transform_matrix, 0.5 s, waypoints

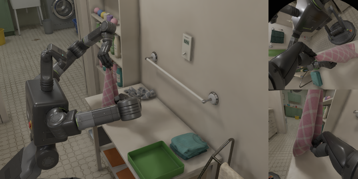R 447 63 873, -35 48 -80, 37 86 36, 0, tips 16 45 122, 19 59 126, 4 58 125, -12 52 122, -27 54 109. L 434 106 1134, 27 -31 -91, 91 39 14, 0, tips 12 -50 122, 23 -52 126, 4 -54 127, -13 -47 122, -28 -49 109. Base. Camera -72 -1310 1841, 37 78 -50, 90 -44 -2
right matrix: -0.860 0.371 -0.351 0.447 0.172 0.858 0.484 0.063 0.481 0.356 -0.801 0.873; gripper: 0.000; thumb: 0.016 0.045 0.122; index: 0.019 0.059 0.126; middle: 0.004 0.058 0.125; ring: -0.012 0.052 0.122; little: -0.027 0.054 0.109
left matrix: -0.313 0.910 0.272 0.434 0.868 0.391 -0.306 0.106 -0.385 0.141 -0.912 1.134; gripper: 0.000; thumb: 0.012 -0.050 0.122; index: 0.023 -0.052 0.126; middle: 0.004 -0.054 0.127; ring: -0.013 -0.047 0.122; little: -0.028 -0.049 0.109
base: 0.000 0.000 0.000

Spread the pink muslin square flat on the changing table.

right matrix: -0.904 0.334 -0.268 0.493 0.187 0.871 0.453 0.060 0.385 0.359 -0.850 0.881; thumb: 0.019 0.067 0.111; index: 0.020 0.040 0.118; middle: 0.004 0.049 0.121
left matrix: -0.597 0.746 0.295 0.432 0.716 0.661 -0.225 0.108 -0.363 0.077 -0.929 1.131; thumb: 0.019 -0.074 0.109; index: 0.019 -0.032 0.117; middle: 0.005 -0.042 0.121
